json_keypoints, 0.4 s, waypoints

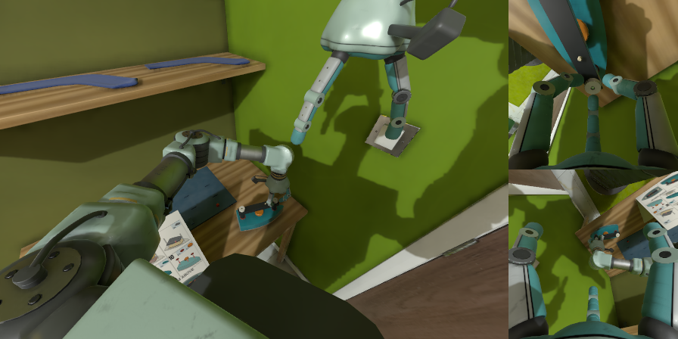R 383 25 586, 0 0 -100, 0 100 0, 142, tips 0 -82 147, 71 41 147, -71 41 147. L 532 137 116, 0 0 -100, 64 77 0, 33, tips 0 24 146, 21 -12 147, -21 -12 147. Base. Camera 101 36 719, 65 30 -70, 42 -91 0
{"right": {"points": [383.0, 24.9, 706.4, 382.7, -56.2, 586.5, 382.9, 105.9, 586.4], "thumb": [0.0, -81.8, 146.7], "index": [70.7, 40.8, 146.7], "middle": [-70.7, 40.8, 146.7]}, "left": {"points": [531.6, 137.6, 236.4, 548.5, 157.5, 116.4, 514.7, 117.2, 116.4], "thumb": [0.0, 24.4, 146.5], "index": [21.2, -12.2, 146.6], "middle": [-21.0, -12.0, 146.8]}, "base": [0.0, 0.0, 0.000]}

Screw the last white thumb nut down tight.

{"right": {"points": [383.0, 24.5, 706.5, 382.8, -56.5, 586.5, 383.1, 105.6, 586.6]}, "left": {"points": [531.6, 137.7, 236.5, 545.3, 153.7, 116.5, 518.0, 121.3, 116.5], "thumb": [0.0, 18.9, 146.4], "index": [17.2, -10.2, 146.6], "middle": [-16.5, -9.5, 146.8]}}
